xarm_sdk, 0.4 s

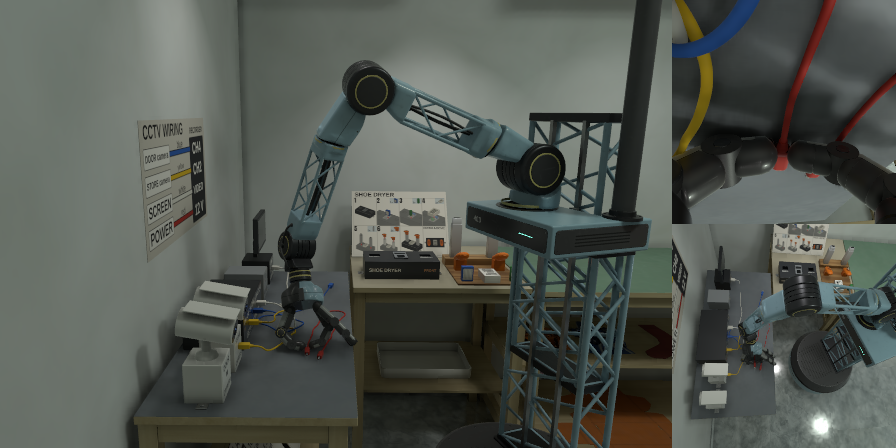R 668 -50 7, 2 47 -88, -96 25 11, 6, tips 0 -17 157, 30 117 163, 0 13 159, -30 117 163. Camera 1002 1164 611, -31 -93 -21, -95 32 1
arm.set_servo_cartesian([668.0, -49.7, 7.1, 172.7, 27.2, -108.0])
arm.set_gripper_position(36)
arm.move_thumb(0.0, -17.1, 157.1)
arm.move_index(30.3, 116.5, 163.3)
arm.move_middle(0.0, 12.7, 158.6)
arm.move_ring(-30.3, 117.3, 163.3)

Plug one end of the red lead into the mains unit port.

arm.set_servo_cartesian([666.5, -50.9, 19.1, 172.5, 27.2, -108.2])
arm.set_gripper_position(0)
arm.move_thumb(0.0, -4.1, 150.2)
arm.move_index(30.3, 106.0, 170.2)
arm.move_middle(0.0, -5.6, 147.5)
arm.move_ring(-30.3, 104.2, 172.0)
